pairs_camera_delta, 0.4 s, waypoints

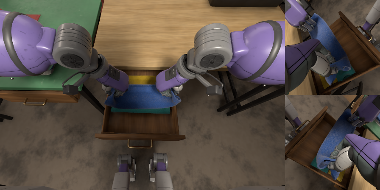R 105 -6 456, 32 34 88, -95 11 30, 4, tips 13 34 125, 20 52 125, 3 54 126, -13 47 122. L -106 -7 458, -33 33 89, -95 -12 -30, 4, tips 15 -35 125, 21 -55 126, 4 -53 127, -13 -47 121. Base. Head 0 66. Camera 1286, 0 -41 -91

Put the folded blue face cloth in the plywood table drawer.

R: position x=-2 y=+10 z=+4 rotation rx=+0.0 ry=+0.5 rz=-0.2 grip=-4 thumb thumb_x=+5 thumb_y=+26 thumb_z=-10 index index_x=+0 index_y=-12 index_z=-5 middle middle_x=+1 middle_y=-8 middle_z=-4 ring ring_x=+0 ring_y=+0 ring_z=+0 | L: position x=-2 y=+9 z=+4 rotation rx=+0.0 ry=-0.3 rz=+0.1 grip=-4 thumb thumb_x=+2 thumb_y=-24 thumb_z=-9 index index_x=-1 index_y=+16 index_z=-6 middle middle_x=+1 middle_y=+10 middle_z=-5 ring ring_x=+0 ring_y=+0 ring_z=+0 | base forward=+0 left=+0 turn_left=+0.0
